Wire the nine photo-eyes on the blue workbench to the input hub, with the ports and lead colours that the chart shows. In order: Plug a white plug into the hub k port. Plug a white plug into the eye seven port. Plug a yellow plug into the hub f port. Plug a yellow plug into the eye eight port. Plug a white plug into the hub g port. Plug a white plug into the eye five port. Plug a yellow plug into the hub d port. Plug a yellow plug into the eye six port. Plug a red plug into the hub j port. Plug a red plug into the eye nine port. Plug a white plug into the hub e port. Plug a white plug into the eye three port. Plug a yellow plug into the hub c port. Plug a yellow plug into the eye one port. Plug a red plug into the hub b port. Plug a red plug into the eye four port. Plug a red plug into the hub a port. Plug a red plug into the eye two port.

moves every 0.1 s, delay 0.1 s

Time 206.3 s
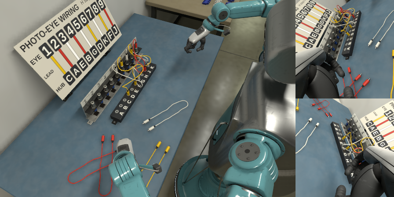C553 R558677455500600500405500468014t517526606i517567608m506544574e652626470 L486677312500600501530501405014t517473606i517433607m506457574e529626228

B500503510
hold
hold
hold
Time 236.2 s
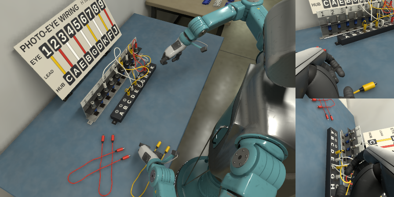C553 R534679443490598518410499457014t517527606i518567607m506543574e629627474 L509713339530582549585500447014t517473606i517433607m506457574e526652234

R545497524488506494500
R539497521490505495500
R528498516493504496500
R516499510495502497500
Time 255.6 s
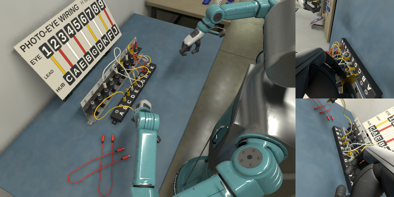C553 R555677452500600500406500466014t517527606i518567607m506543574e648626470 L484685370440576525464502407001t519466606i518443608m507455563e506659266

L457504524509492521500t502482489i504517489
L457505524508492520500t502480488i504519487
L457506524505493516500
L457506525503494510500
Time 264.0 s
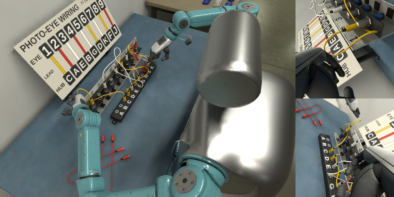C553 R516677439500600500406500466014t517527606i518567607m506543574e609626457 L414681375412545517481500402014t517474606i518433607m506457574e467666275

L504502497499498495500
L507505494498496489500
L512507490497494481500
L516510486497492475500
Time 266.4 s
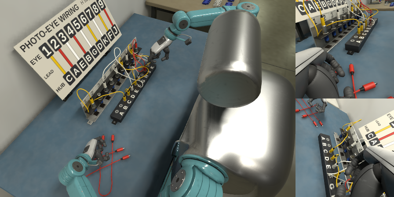C553 R516677439500600500406500466014t517527606i518567607m506543574e609626457 L459713339553582521536500407014t517474606i518433607m506457574e483677249

L509507503
L516512506500499500500
L521516508500498500500
L520517508
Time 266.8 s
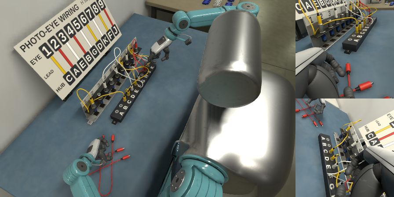C553 R516677439500600500406500466014t517527606i518567607m506543574e609626457 L464717341553582521536500407014t517474606i518433607m506457574e486680248

L516517507500499500500
L511515505
L507512502
L503509500
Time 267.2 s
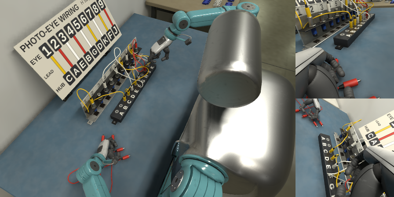C553 R516677439500600500406500466014t517527606i518567607m506543574e609626457 L470724343553582522538500407014t517474606i518433607m506457574e489683249

L501505500
hold
hold
L501502501
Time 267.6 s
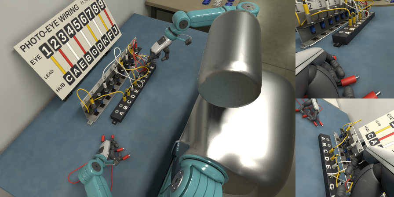C553 R516677439500600500406500466014t517527606i518567607m506543574e609626457 L470726343553582522538500407014t518474606i518433607m506457574e490683249

hold
Lm500499500
L501501500
Lt500495500i500505500
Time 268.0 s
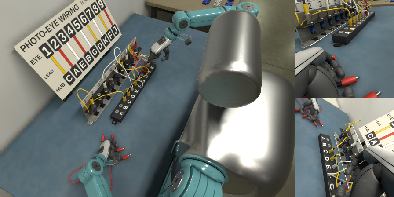C553 R516677439500600500406500466014t517527606i518567607m506543574e609626457 L470726343553582521538500407014t518474606i518433607m506456574e490683249

hold
Li500505500
Lt500498500i501505500
Li501505500m500500501
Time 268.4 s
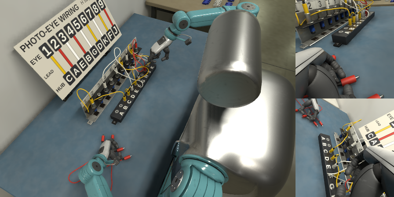C553 R516677439500600500406500466014t517527606i518567607m506543574e609626457 L470726343553582522538500407007t518469606i518438608m506456574e490683249

Lt500498500i501505500
Lt500497500i500505500
Lt500499500i499500500
Lt500492497i501508496m500500499
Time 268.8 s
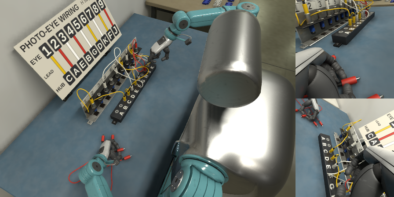C553 R516677439500600500406500466014t517527606i518567607m506543574e609626457 L470726343553582522538500407003t518467607i518442608m506456574e490683249

Lt502484491i504515490m500500497
Lt503479487i505520486
Lt503479487m500500497
L500497500m500500497
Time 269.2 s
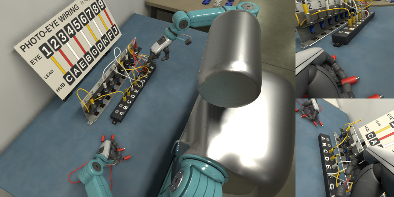C553 R516677439500600500406500466014t517527606i518567607m506543574e609626457 L470726343553582522538500407001t518466606i518443608m506456571e490683249

L500493500t502482490i504517489m500500497
L500484501500500501500t501486493i503514492m500500497
L500475502499500503500t500490495i502511495m500500497
L501467505496502509500t501489494i503512493m500500497
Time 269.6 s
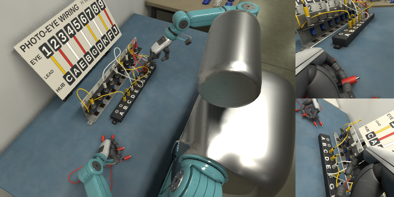C553 R516677439500600500406500466014t517527606i518567607m506543574e609626457 L470721344552583522538500407001t518466607i518443608m506456567e488681248

L502461509493504517500t501488493i503513492m500500497
L503457512491504524500t502486492i502515491m500500497
L503456514491504527500t502483490i501517489m500499498
L504456515491504528500t502481489i504518488
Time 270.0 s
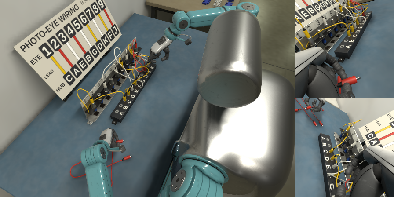C553 R516677439500600500406500466014t517527606i518567607m506543574e609626457 L470704347527596510533500406001t518466607i518443608m506456564e479676253

L504457515491505529500t502479487i504519486m500499499
L504459516491506529500t503479486i505520485
L504463517492507528500
L504472519494510526500
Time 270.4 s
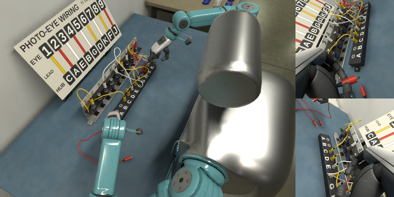C553 R516677439500600500406500466014t517527606i518567607m506543574e609626457 L470686354484599497525501403002t518466606i518443608m506455562e469670270

L503484523497515524500
L502494527499519522500t502482489i504518488
L502500528500521521500t501486492i503514491m500500499
L502502528502522521500t501488493i503513492
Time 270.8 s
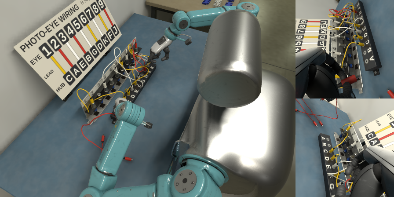C553 R516677439500600500406500466014t517527606i518567607m506543574e609626457 L470680364450587501502502400001t519465606i518443609m506455562e466666280

L501502528504522521500t501486492i503515491
L500503527505522520500t501484490i504516489
L500503527507522519500t501482489i504518487m500500501
L499506527509521517500t502480488i505520486
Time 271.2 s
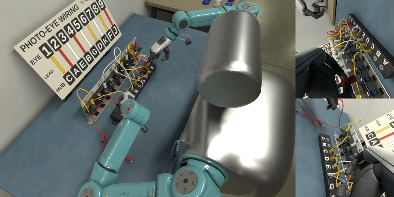C553 R516677439500600500406500466014t517527606i518567607m506543574e609626457 L470680377430567525469503405001t518466606i518443609m506455562e466665279

L499511526509521514500t502479487i505521485
L498520526507519510500e500500495
L497531527504517504500
L497538527502515500500
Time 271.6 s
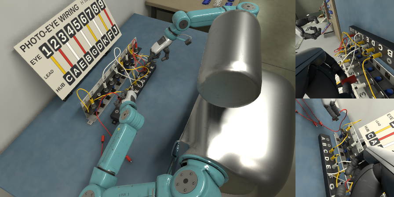C553 R516677439500600500406500466014t517527606i518567607m506543574e609626457 L469685390430549552442504419001t518465606i518443609m506455562e466666279

L496539526501513499500
L496536521501510499500
L495531514
L495524508500502499500
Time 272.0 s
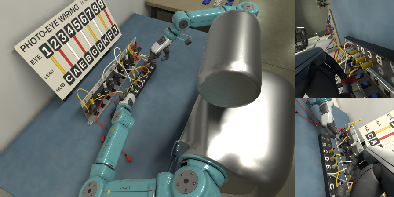C553 R516677439500600500406500466014t517527606i518567607m506543574e609626457 L468701401440548564429505430001t518465606i518443609m506455562e468667284

L496516505
L497509503t501483489i504518487
L499504501t500487492i503514490m500500499
Lt500491495i502511493
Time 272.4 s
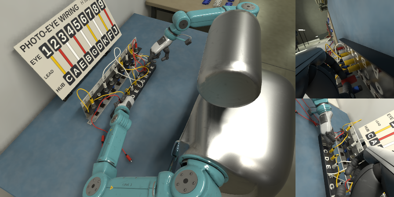C553 R516677439500600500406500466014t517527606i518567607m506543574e609626457 L467707403441548564428505430001t518466606i518443609m506455562e469669286

hold
Lt500490495
hold
hold
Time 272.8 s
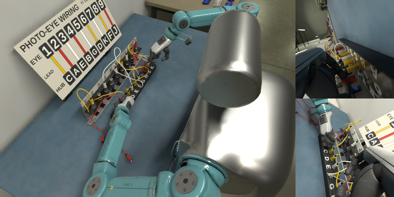C553 R516677439500600500406500466014t517527606i518567607m506543574e609626457 L467707403441549564428505430002t518466606i518443608m506455562e469669286

Lt501489494i503511493m500500501
L500499501i503512492
Lt501488494
hold
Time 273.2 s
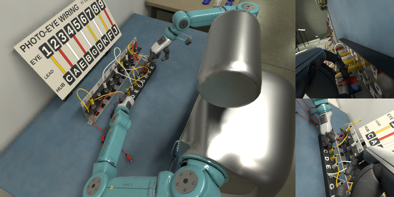C553 R516677439500600500406500466014t517527606i518567607m506543574e609626457 L467707403441549564428505430002t517466607i520443608m506455562e469668286

hold
hold
hold
L501502499501500503500t501487493
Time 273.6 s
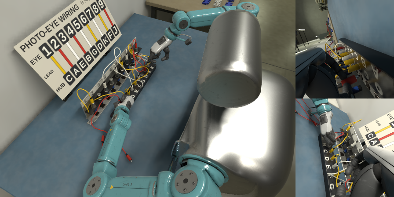C553 R516677439500600500406500466014t517527606i518567607m506543574e609626457 L467707403441549564428505430002t518466607i518444608m506455562e469668286

L501504499501500506500i503513492
L501506499501500507500
L501507499501500507500t502486492
L500507499
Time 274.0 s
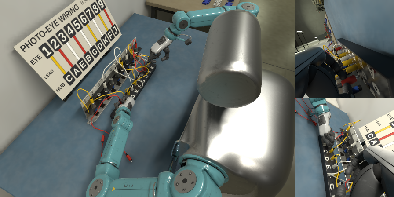C553 R516677439500600500406500466014t517527606i518567607m506543574e609626457 L467709403437543565428500431002t518466606i518444608m506455562e472673285

L500506499
L500505500
L500505499t501485492i503515491
L500505499t502483490i504517489
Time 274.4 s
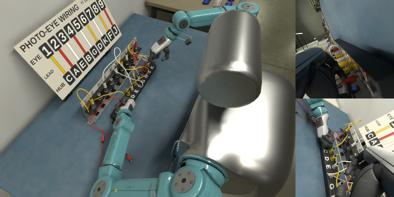C553 R516677439500600500406500466014t517527606i518567607m506543574e609626457 L467711403436541565428499431002t518466606i518443608m506455562e473674285

Lt502481489i504518487
Lt503479487i505520485
hold
hold
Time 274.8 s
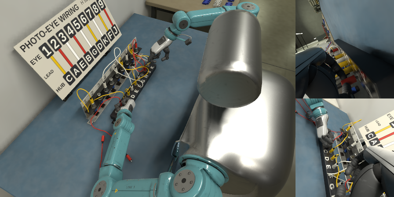C553 R516677439500600500406500466014t517527606i518567607m506543574e609626457 L467711403436541565428499431001t517466606i518443608m506455562e473674285

hold
hold
L499504499
L498506499
L498508498
